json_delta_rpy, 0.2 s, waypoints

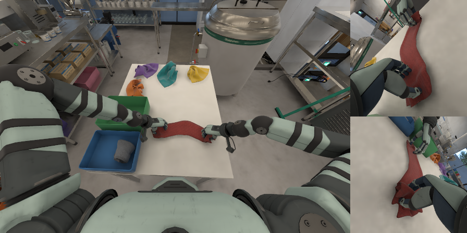R 386 -179 815, 1 1 -100, 50 87 1, 18, tips 13 24 105, 17 56 105, 3 55 105, -11 48 103. L 427 84 817, -1 0 -100, -48 88 1, 46, tips 13 -10 104, 17 -69 105, 3 -68 105, -11 -69 102. Base. Head 0 56. Camera 124 0 1412, 56 0 -83, 0 -100 0

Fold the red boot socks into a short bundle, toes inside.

{"right": {"position": {"x": -0.4, "y": 1.0, "z": -4.1}, "rotation": {"roll": -0.5, "pitch": 1.0, "yaw": 0.0}, "grip": 0.13, "thumb": {"thumb_x": -0.6, "thumb_y": 5.0, "thumb_z": 0.0}, "index": {"index_x": 0.0, "index_y": -4.9, "index_z": 0.0}, "middle": {"middle_x": 0.0, "middle_y": -4.4, "middle_z": 0.0}, "ring": {"ring_x": 0.0, "ring_y": -6.0, "ring_z": 0.0}}, "left": {"position": {"x": 0.1, "y": -0.2, "z": -0.5}, "thumb": {"thumb_x": 0.0, "thumb_y": 0.4, "thumb_z": -0.1}, "index": {"index_x": 0.0, "index_y": 0.6, "index_z": 0.0}, "middle": {"middle_x": 0.0, "middle_y": -0.3, "middle_z": 0.2}, "ring": {"ring_x": -0.1, "ring_y": -0.2, "ring_z": 0.0}}, "base": {"forward": -0.2, "left": 0.0, "turn_left": 0.0}}
